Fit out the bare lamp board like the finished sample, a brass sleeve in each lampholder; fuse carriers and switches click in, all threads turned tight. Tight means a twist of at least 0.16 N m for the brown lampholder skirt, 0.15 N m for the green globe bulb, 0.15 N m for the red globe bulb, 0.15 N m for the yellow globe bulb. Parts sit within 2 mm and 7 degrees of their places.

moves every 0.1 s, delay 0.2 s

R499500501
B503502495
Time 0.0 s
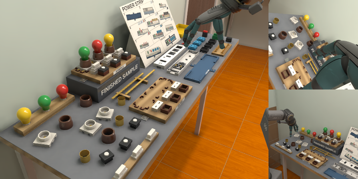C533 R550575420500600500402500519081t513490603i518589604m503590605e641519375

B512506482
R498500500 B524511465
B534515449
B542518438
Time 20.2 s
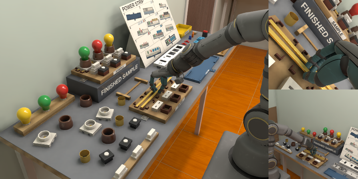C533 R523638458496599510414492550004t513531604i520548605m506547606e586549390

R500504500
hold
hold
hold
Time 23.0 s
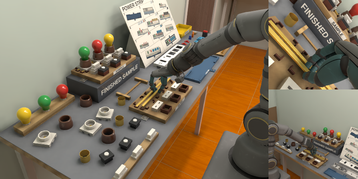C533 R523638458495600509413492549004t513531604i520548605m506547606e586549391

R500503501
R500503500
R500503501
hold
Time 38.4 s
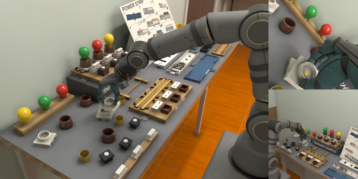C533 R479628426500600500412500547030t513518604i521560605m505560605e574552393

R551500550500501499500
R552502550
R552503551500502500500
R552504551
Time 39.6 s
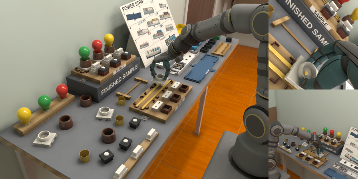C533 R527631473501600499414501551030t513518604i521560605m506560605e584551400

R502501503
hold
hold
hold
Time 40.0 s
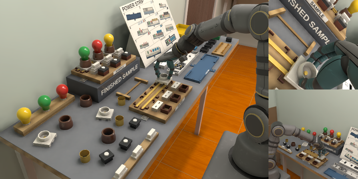C533 R531633477501600499415501552030t514518604i521560605m506560605e584552402

hold
hold
hold
R499500499
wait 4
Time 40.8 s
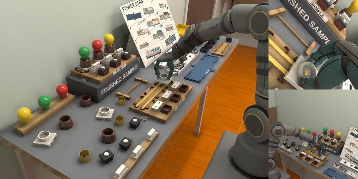C533 R531633476501600499415501552030t514518604i521560605m506560605e584552402

R500501501500501501500
R501503501500503501500
R501504501
R501505500
R500505500
R500505500
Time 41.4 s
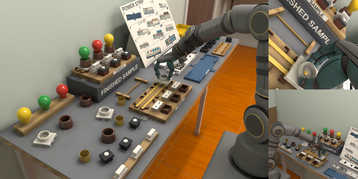C533 R531633476500600499416500554030t514518604i521560605m506560605e584552402

R500506500
R500506500
hold
hold
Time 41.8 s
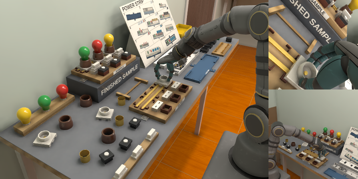C533 R531635476500600499416500554030t514518604i521560605m506560605e584552402

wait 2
Rt501511498i499495499m500495499
R500499501t500499500i500499500m500499500
Ri500501500m500501500
Rt500499500i500502500m500502500
Rt500499500i500502500m500502500
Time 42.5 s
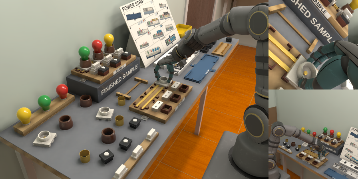C533 R531636476500600499416500554033t514516605i521561606m506561606e583552403

R500498500t500498500i500503500m500503500
R499494500t500495500i500506500m500505500
R498490499t500498500i499502500m500502500
R491488494500499500500t499496500i499505500m500504500
R482487486500498500500i499503500
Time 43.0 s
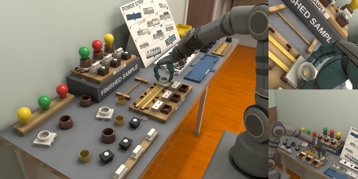C533 R531635476500600499416500554041t513512605i521566606m506566606e583552402

R468489476500496500500
R457491467500495500500
R449493461500494500500
R445495457500494500500m499500500
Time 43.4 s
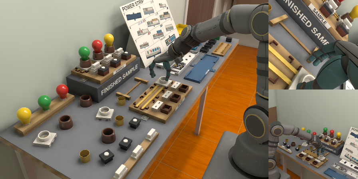C533 R525631472500600499415500552047t513509605i520569606m506569606e583551400

R444497456500493500500
R443498455500493500500
R443499456500493501500
R443499456500493501500
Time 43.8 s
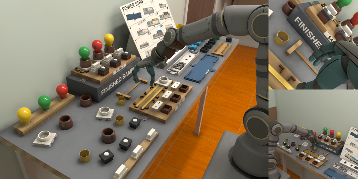C533 R507630458500600500411501546047t513509605i520569606m505569606e581551397

R443499456500493501500
R443500455500493500500
R443501455500493500500
R443502455500493500500
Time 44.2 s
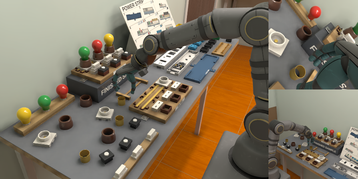C533 R489630444500600500408500539047t513509605i520569606m505569606e576552397

R443502456500493501500
R443502456500493501500
R444502456500493501500
R444503456500493500500
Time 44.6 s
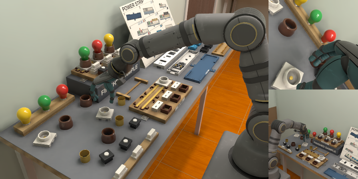C533 R471630430500600500405501532047t513509605i520569606m505569606e566555397

R444503456500493500500
R444504456500493501500
R445505457500494501500
R447506458500494501500
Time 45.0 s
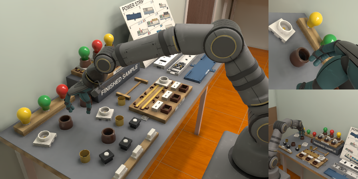C533 R453631416501600500403501525047t513509605i520569606m505569606e554562396

R453507463500494501500
R460507469500495501500
R472507478500496501500
R481506485
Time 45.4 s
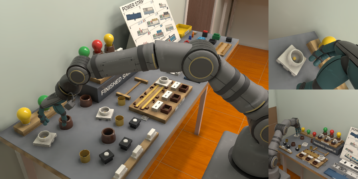C533 R436633403501600500402501518047t513509605i520569606m505569606e541574392

hold
R496502497
hold
hold
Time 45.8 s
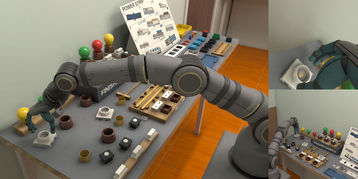C533 R430635397501600500401501515047t513509605i520569606m505569606e534583390

hold
hold
hold
R501499502
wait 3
R500499501
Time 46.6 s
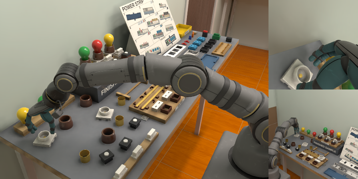C533 R430635398500600500401500515047t513509605i520569606m505569606e534583390

R499499501500501500500
hold
hold
hold
hold
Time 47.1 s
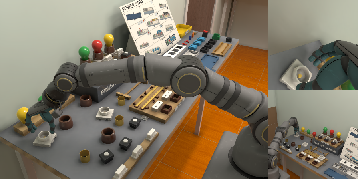C533 R429635398500600500401500516047t513509605i520569606m505569606e534583390

R501503502
R501508502
R501512502
R500513501t500503500i500497500m500497500
R500511501t500505500i500495500m500495500
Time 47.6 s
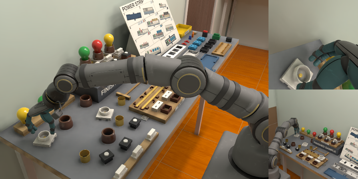C533 R430637398500600500401500516047t513509605i520569606m505569606e534583390

R500509501t500505500m500495500
Rt500504500i500495500m500494500
Rt500504500i500495500m500494500
Rt500504500i500494500m500494500
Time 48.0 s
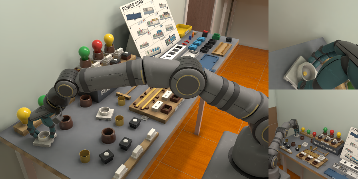C533 R429641398500600500401500516038t513513605i520565606m505564606e533584390

Rt500499500i500494500m500499500
Rt500504499i500498499m500497499
Rt501513498i499496499m500494498
Rt502521495i499493498m500491497
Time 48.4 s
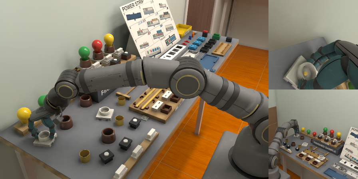C533 R429641398500600500401500516034t513514605i520559606m505560606e533584390

Rt502522495i499491498m500490497
Ri499489497m500489496
Rt501521495
R501496501
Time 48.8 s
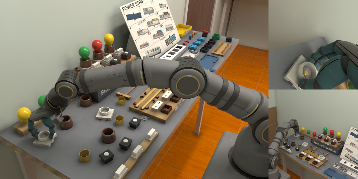C533 R429641398500600500401500516031t513517604i520560605m505560606e533584390

R501490501t501518496i499491498m500490497
R506481504500498501500t501515497i499493499m500492498
R515471510500494500500
R528468519500490500500
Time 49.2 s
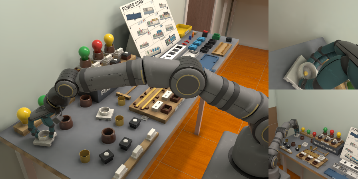C533 R429639398500600500401500516030t513516605i520559605m505559605e533584390

R542469529500485500500t501517496i499491498m499490497
R552475536500481500500t501519495m499489496
R559481539500478500500t501521495i499490498m500488496
R561487540500477499500
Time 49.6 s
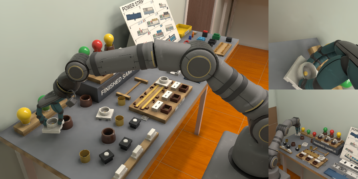C533 R436631403500600500400500508031t513516604i520559606m505560606e540575395

R563491541500477499500
R563495542500477499500i498490497
R563497542500476499500
R562500542499476499500
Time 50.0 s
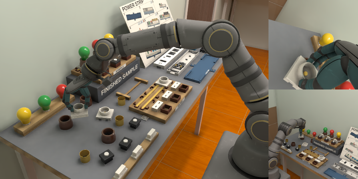C533 R457626417500600501402500481030t513516604i521559606m506559606e555564405

R562501542499476500500
R562503542499476500500t502522495m499489496
R563503542500477500500
R563505542500477499500
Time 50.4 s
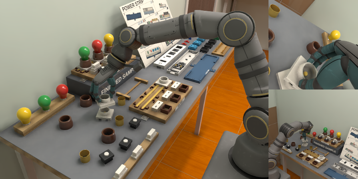C533 R477626430500600501410500456030t513516605i520559605m506559606e568561413

R563506543499477499500
R562508542499476499500
R561509542499477499500
R557509539500479499500
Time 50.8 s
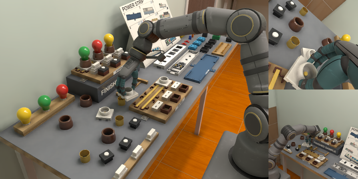C533 R497628444500600501424500435030t513516605i520559605m505559606e576561418

R550509534500481499500
R540508527500485499500
R528508519500489499500
R517506512
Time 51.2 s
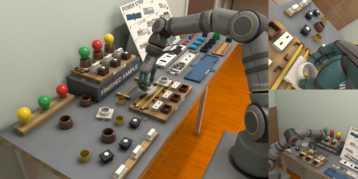C533 R514631455500600501441501419030t513516605i520559605m505559606e581564424

R509504506
hold
R501500501500499500500
hold
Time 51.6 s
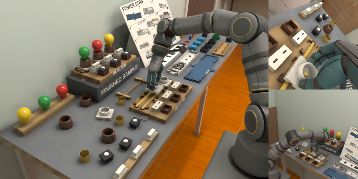C533 R520633459500600501447501415030t513516605i520559605m505559606e582566427

hold
R499499500500502500500
R499500499500504501500
R499501499
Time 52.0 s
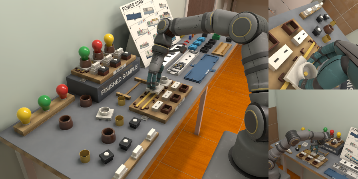C533 R520633459500600501447501415030t513516605i520559605m505559606e582566427

R500503500t503522494
R500503500
R500504501
R500505500
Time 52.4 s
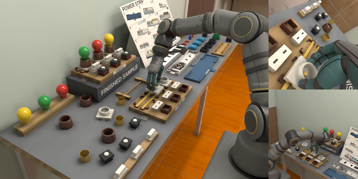C533 R520633459499600501445500417030t513516605i520559605m505559606e583565426

R500505500
R500506500
R500506500
hold
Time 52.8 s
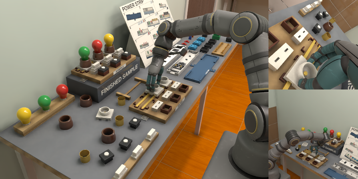C533 R520635459499600501444500417030t514517605i520559605m505559606e583566427

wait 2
R500501501
R500500500500499500500
R501500500t500521495
hold
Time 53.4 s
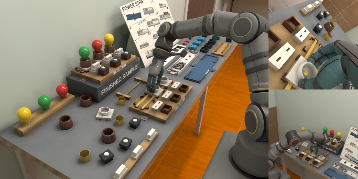C533 R520636459499600501445500417030t514516605i520559605m505559605e583566427

R500501500
R499501500
hold
hold
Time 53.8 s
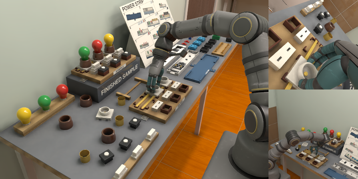C533 R520636459499600501445500416030t513516605i520559605m505559605e583566427

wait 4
R499501499
hold
hold
R500500500
hold
hold
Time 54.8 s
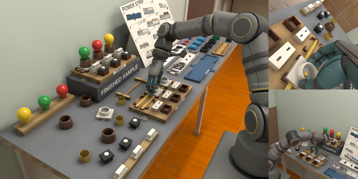C533 R520636459499600501445500416031t513516605i520559605m505559606e582566427

Rt501517496i500493499m500492498
Rt500506499i500498499m500497499
Rt500499500i500501500m500501500
Rt500499500m500501500
Rt500499500i500502500m500502500
Rt500498500i500502500m500502500
Rt500495500i500506500m500506500
Ri500506500m500506500
Rt500498500
Rt500501500
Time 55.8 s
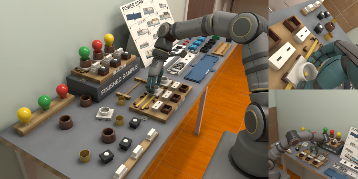C533 R520637459499600501445500416041t513511605i520564605m505564606e583566427

Ri500501500
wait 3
R500498500
R500494500
R499489499t500499500i500502501m500502500
R494485497i500502501
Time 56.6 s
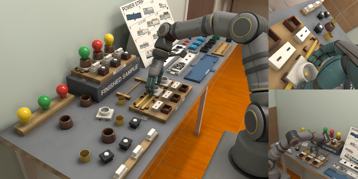C533 R520636459499600501445500416044t513511605i520567605m505567606e583566427

R487483492i500501500
R474484484500501500500
R461488475500502500500
R450493468500503499500
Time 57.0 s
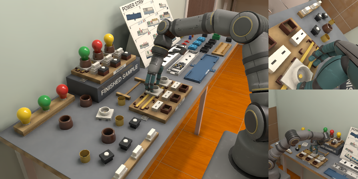C533 R519633458499600501445500416046t513510605i520569606m505569606e582565426

R444497464499503499500
R441501462499503500500
R441503461499503500500
R442506461500503501500
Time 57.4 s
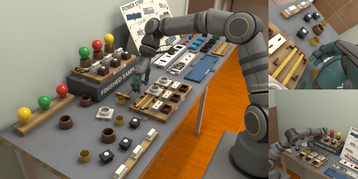C533 R505630449500600501443501418046t513510605i520569605m505569606e576565424

R443508463500503500500
R450510467500503501500
R458511473
R471511481500502501500
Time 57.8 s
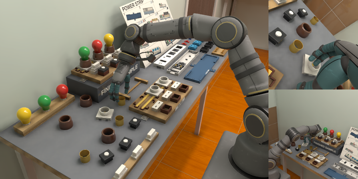C533 R486631437500600500441501419046t513510605i520569605m505569606e566569423

R482510488
R490507494
R496503498
hold
